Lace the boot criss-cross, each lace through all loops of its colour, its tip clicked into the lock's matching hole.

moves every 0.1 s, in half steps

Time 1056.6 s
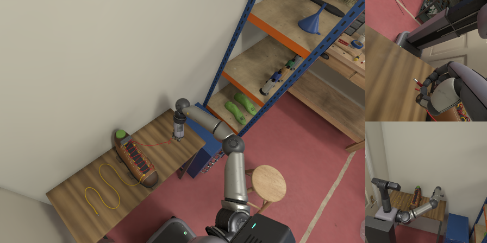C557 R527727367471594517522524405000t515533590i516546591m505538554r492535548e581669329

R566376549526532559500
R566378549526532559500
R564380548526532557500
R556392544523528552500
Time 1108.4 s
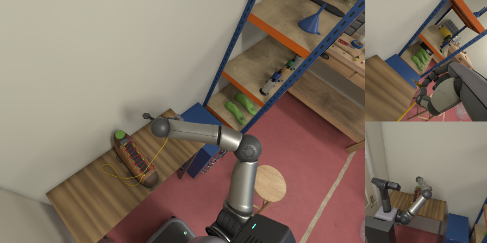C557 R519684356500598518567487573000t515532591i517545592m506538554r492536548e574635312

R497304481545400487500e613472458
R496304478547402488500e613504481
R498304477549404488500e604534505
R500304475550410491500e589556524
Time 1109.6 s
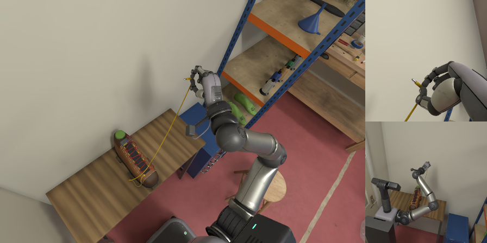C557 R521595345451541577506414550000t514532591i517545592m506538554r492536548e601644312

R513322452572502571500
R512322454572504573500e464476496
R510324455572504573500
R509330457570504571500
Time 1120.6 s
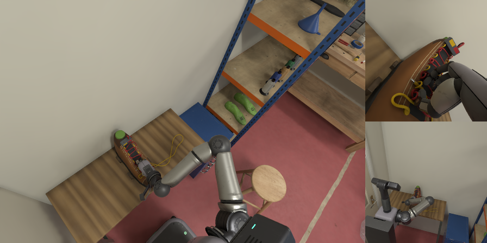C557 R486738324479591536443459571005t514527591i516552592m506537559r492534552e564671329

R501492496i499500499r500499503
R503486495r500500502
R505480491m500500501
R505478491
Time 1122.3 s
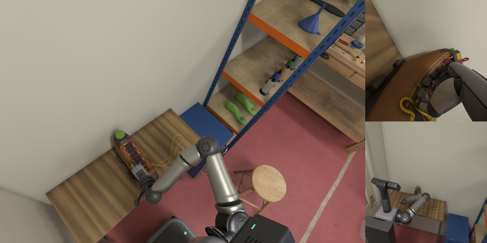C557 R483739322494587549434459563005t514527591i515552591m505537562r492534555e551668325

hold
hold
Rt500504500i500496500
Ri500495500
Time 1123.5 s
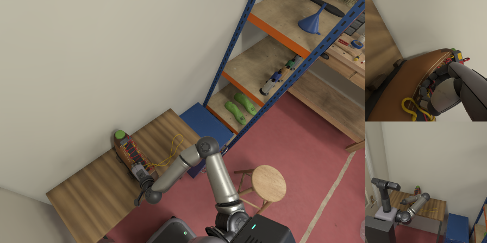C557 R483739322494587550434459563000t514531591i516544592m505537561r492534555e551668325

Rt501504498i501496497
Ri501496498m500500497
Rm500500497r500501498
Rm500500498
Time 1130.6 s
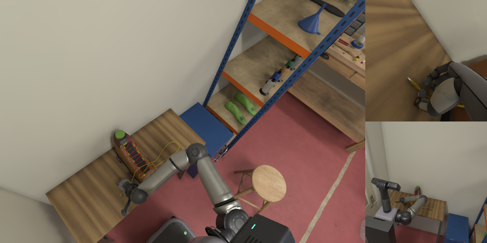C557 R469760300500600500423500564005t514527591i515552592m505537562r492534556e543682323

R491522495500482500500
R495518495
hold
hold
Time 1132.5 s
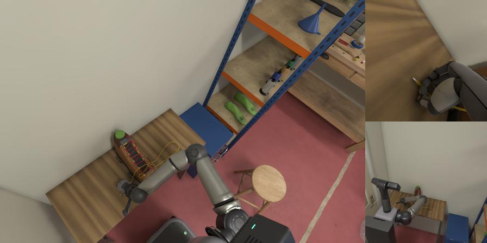C557 R468762300500600500419500559000t515532590i516545592m505537557r492534552e543683323

Rm500500497r500500498
hold
Rm500500498r500500498
R501490498
R501470498e509490505
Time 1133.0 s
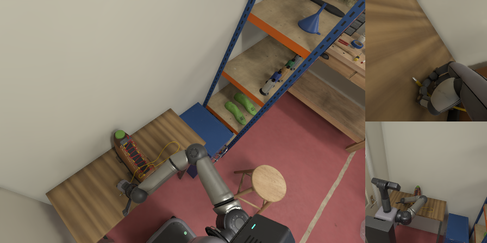C557 R468762300500600500419500559000t515533590i516545592m505537555r492534549e543683323

R501434498m500501499r500501499
R501392498501502502500
R501358496504502507500
R503332495507504514500e540414505
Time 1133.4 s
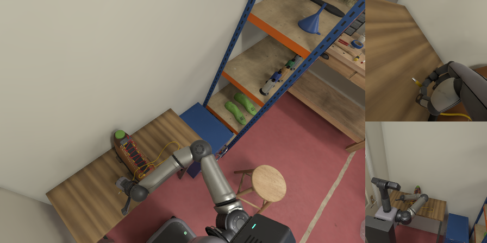C557 R468747300498600501420498560000t515532591i516546592m505538554r492535549e546676324

R506318491510506523500e547416502
R507312489514510533500e550420499
R507310488517512538500e547422494
R507312488518512542500e544426489
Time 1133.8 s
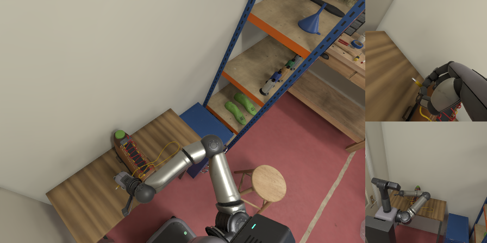C557 R468718299482598508425481563000t515532591i516546592m505538554r492535549e553663324

R507312488520512543500e543430487
R507312488520512543500e538432481
R509312488521514545500e535434478
R510312486523514546500e532434473
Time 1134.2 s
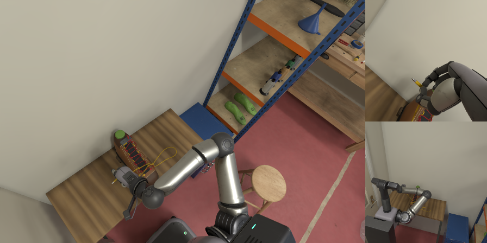C557 R469689298461590520436458564000t515532591i516546592m505538554r492535549e559653322

R514314487524516548500e529438470
R516314488526516548500e527440468
R520316489528518549500e524442465
R522316489532518552500e521444462
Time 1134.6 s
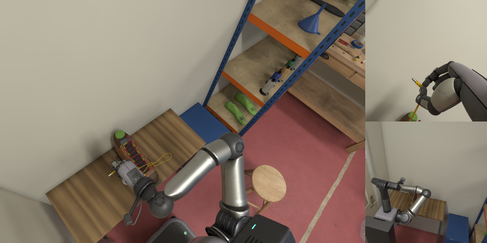C557 R471661297443574535455436562000t515532591i516546592m505538554r492535549e564643317

R524318488534520552500e519446462
R526318488535520555500e515448459
R528318489537522555500e511450458
R527318491536522557500
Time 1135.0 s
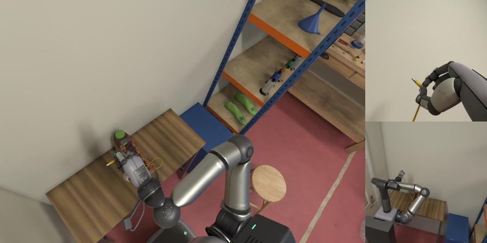C557 R474632296430547553483416552000t515532591i516546592m505538554r492535549e566635311

R527320491536522557500
R527320493538522558500
R525322492539524556500
R525322492539524556500e490466454
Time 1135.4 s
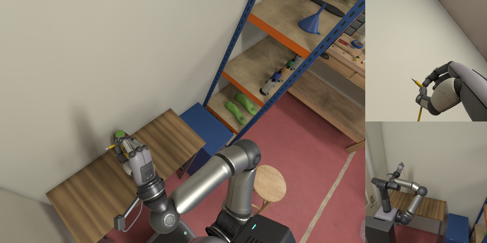C557 R478604296428514568515407535000t515532591i516546592m505538554r492535549e567628304

R525322492537524555500e481470454
R524320494537522555500
R522324496537522555500
R520330495537522554500
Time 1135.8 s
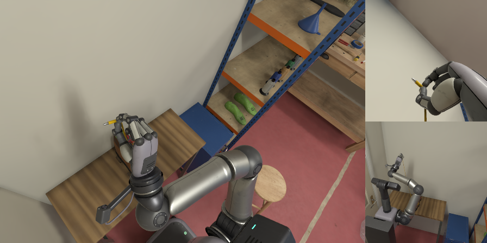C557 R482576296438481576544411514000t515532591i516546592m505538554r492535549e564624296

R518350494533518548500
R514382495527514538500
R509420496518510526500
R504456499
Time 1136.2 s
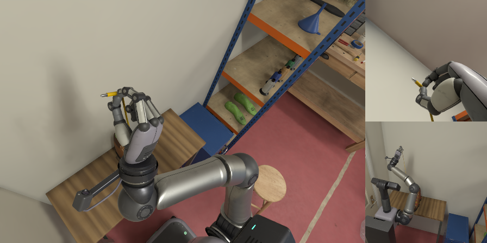C557 R485557295450459576561421499000t515532591i516546592m505538554r492535549e559621289

hold
hold
hold
hold
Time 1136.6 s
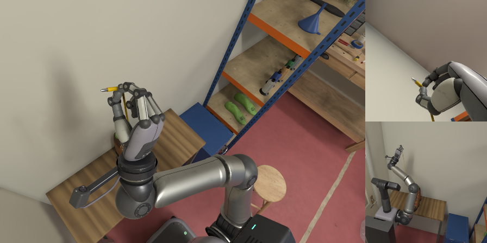C557 R485556295451458576563422497000t515532591i516546592m505538554r492535549e558621288

hold
hold
hold
R498500499
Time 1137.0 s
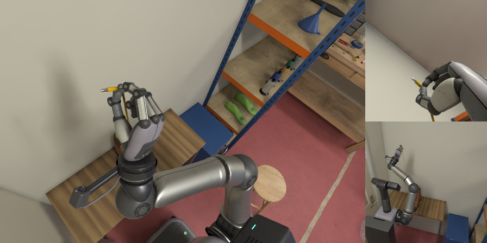C557 R485556295451458576562422497000t515532591i516546592m505538554r492535549e558621288

hold
hold
R499500498
hold
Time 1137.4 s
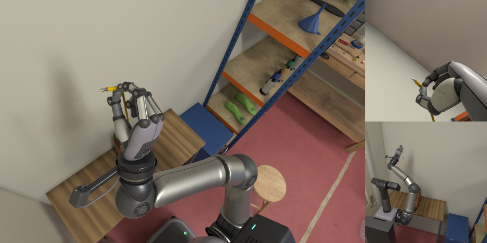C557 R485556296451458576562422497000t515532591i516546592m505538554r492535549e558621288

hold
hold
hold
hold
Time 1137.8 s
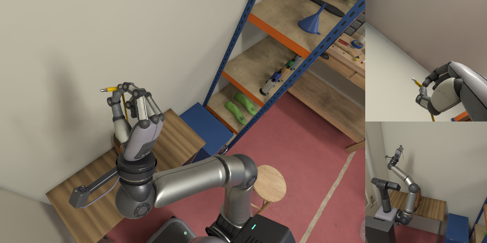C557 R485556295451458576562422497000t515532591i516546592m505538554r492535549e558621288

hold
hold
R497518497498498493500
R491540494492496485500
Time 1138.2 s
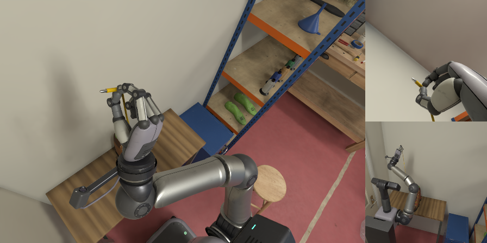C557 R485557295450459576561421498000t515532591i516546592m505538554r492535549e558621288

R484578491483492471500e523508529
R478612488476488458500
R473642486471486447500
R469662483466484441500
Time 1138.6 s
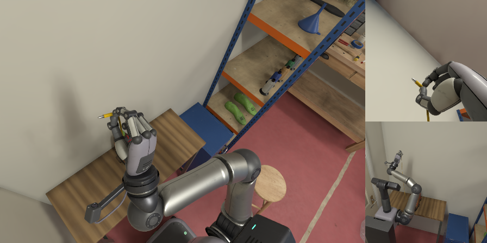C557 R481574294439480576543411511000t515532591i516546592m505538554r492535549e562622293

R465670482465484437500
R463674482464482434500e505522536
R463674482464482434500e496524536
R463674484464482434500e486528536
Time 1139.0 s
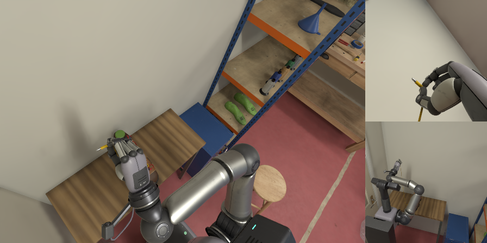C557 R475602291431516571510405531000t515532591i516546592m505538554r492535549e564625298

R462674486464482434500
R460674485462482434500
R460674485462482434500
R459674485462484434500e459536528
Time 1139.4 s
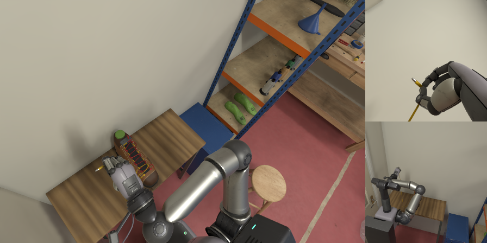C557 R470630289437551558475416548000t515532591i516546592m505538554r492535549e560629303

R460676485461486436500e450540526
R462678486458492439500e440544521
R470680490452508446500e430544512
R477680494448526453500e418546503
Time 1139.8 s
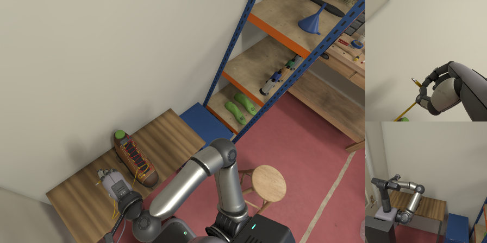C557 R465658287456580541451440563000t515532591i516546592m505538554r492535549e552636307

R488678499442550460500e415534484
R497676503440570467500e422516460
R508668510441588474500e429498442
R517656515443600481500e435502443
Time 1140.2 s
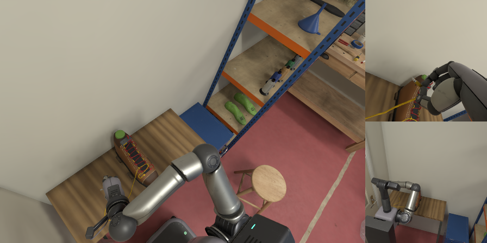C557 R465685287483596524471472592000t515532591i516546592m505538554r492535549e540639303

R521638520446608485500e440510453
R523622523450614493500e445530475
R523602529455616498500e453536489
R523584531460620504500e467536499
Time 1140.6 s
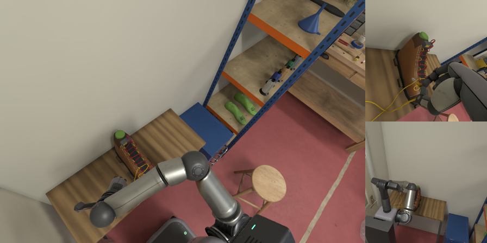C557 R469704291495600503528499596000t515532591i516546592m505538554r492535549e531642297

R524562535465620507500e478534511
R523546537470622511500
R523536537474622512500
R523532539476624512500
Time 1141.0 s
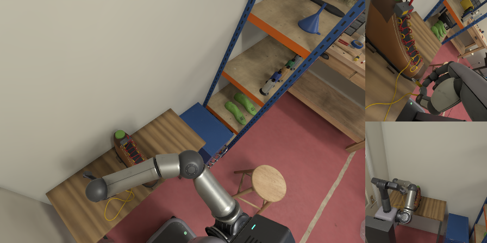C557 R472712296488599491579515559000t515532591i516546592m505538554r492535549e529647300

R523528539478624513500
R524526542477622515500
R531524554473620522500
R542522569471614530500e600526589
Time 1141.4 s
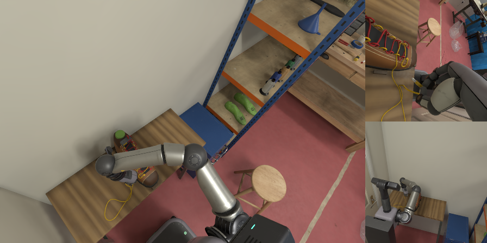C557 R475716303473596491596527498000t515532591i516546592m505538554r492535549e534652308

R551518586469600539500
R558518594472584544500
R550526584477560539500
R536542566486540529500
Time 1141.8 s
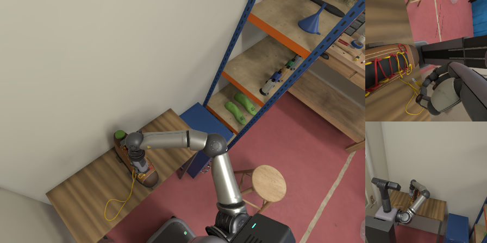C557 R482720317450586494578542454000t515532591i516546592m505538554r492535549e554656322

R521556545491522516500
R511564530
R504562522499504504500
R502556515
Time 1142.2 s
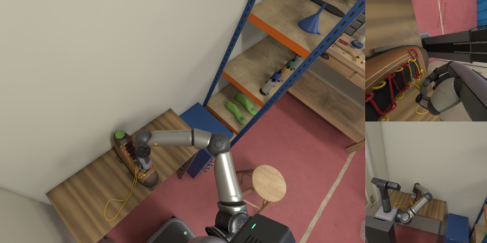C557 R484729322445583496572545447000t515532591i516546592m505538554r492535549e559661325

R501540511
hold
R500508500
hold
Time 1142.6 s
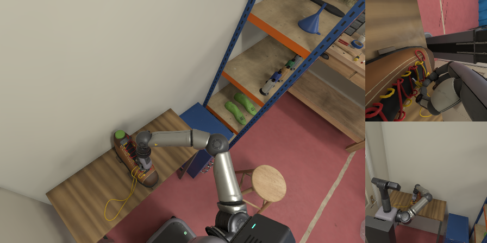C557 R484733324445583496572545448000t515532591i516546592m505538554r492535549e559664326

hold
hold
hold
hold
R501496496
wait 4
R499504502503502497500
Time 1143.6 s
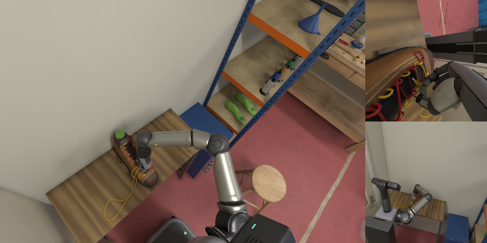C557 R484733324445583496572545448000t515532591i516546592m505538554r492535549e559664326

R500508508508504494500
R499510512513510491500
R498510514515518490500
R498510516517524490500
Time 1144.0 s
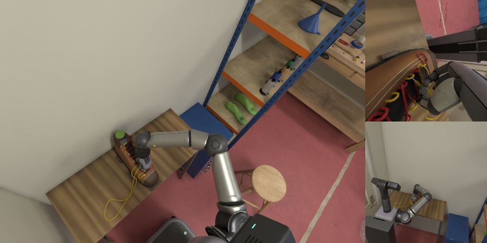C557 R484734326449586504571545446000t515532591i516546592m505538554r492535549e558663325

R500508516519528491500
R502508517517530490500
R506506518515530492500
R508506517510530492500
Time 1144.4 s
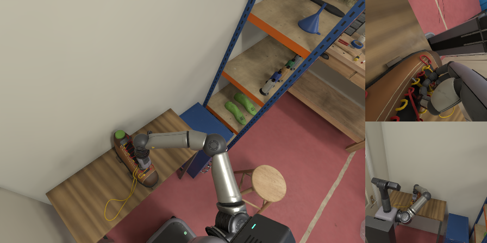C557 R485736329455587519565546439000t515532591i516546592m505538554r492535549e556661324

R508504517510528494500
hold
R503500505
hold
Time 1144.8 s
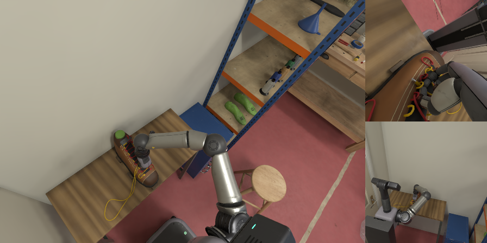C557 R486736331459587526559547435000t515532591i516546592m505538554r492535549e555660324

R500500500500502500500
Rt500503498
Rt500502499i500497499m500499502r500500501
hold
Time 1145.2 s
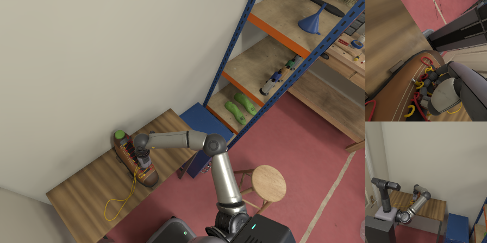C557 R486736332459587526559547434000t514532591i516545592m505537555r492535549e555660324

Rt501503498
R501498498t501501499i500499499m500500502r500500502
Rt501498499i500503499r500499504
R501496496t500495500i499506500m500498504r500499505
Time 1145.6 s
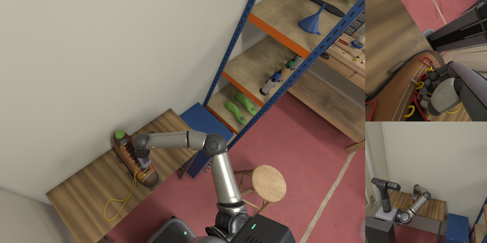C557 R486736332459587526559547434000t514531590i516547591m505537557r492534552e555660324

Ri499506500m500498504r500499504
Rt500495501m500499503
Rt501497500
R501498498t501497500m500501501
